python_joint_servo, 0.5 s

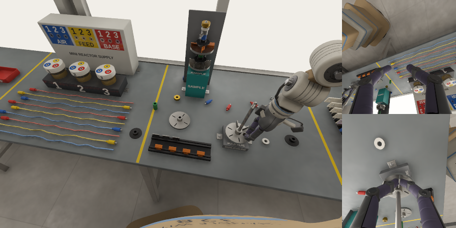R joints 106 68 -123 124 -60 -6 8, 317 -354 67, 12 15 -98, -70 71 2, 0, tips 0 -7 146, 0 8 147. L joints 142 60 -116 129 -75 25 25, 336 308 270, 18 -18 -97, 71 70 0, 33, tips 0 25 146, 0 -25 147. Torso joints 523. Base. Head -14 52. Camera 91 -19 566, 60 -15 -79, -24 -97 0
right.servo_j([1.849, 1.179, -2.153, 2.159, -1.042, -0.110, 0.138])
right.gripper.move(0.000)
right.move_thumb(0.000, -0.007, 0.146)
right.move_index(0.000, 0.008, 0.147)
left.servo_j([2.472, 1.044, -2.021, 2.243, -1.309, 0.435, 0.435])
left.gripper.move(0.033)
left.move_thumb(0.000, 0.025, 0.146)
left.move_index(0.000, -0.025, 0.147)
torso.move(0.523)
base.move(0.000, 0.000, 0.000)
head.move(-0.245, 0.906)

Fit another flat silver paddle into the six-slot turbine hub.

right.servo_j([1.847, 1.153, -2.144, 2.023, -1.050, 0.033, -0.365])
right.move_thumb(0.000, -0.002, 0.144)
right.move_index(0.000, -0.001, 0.143)
left.servo_j([2.473, 1.044, -2.020, 2.245, -1.309, 0.435, 0.437])
left.gripper.move(0.034)
head.move(-0.246, 0.903)
